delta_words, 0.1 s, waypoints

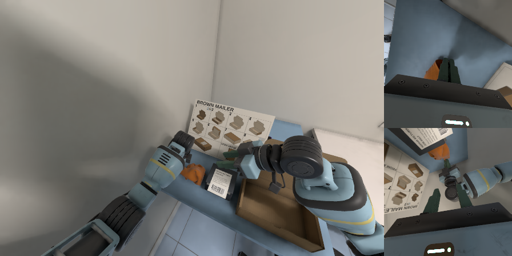R 109 360 276, -62 64 45, -60 -1 -80, 40. L -60 578 399, -13 99 11, 25 -7 97, 3. Base. Camera 1359, 0 63 78, 100 0 0

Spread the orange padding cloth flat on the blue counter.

R right 0 tipaway 0 L right 8 up 56 near 9 tipaway 0 close 2
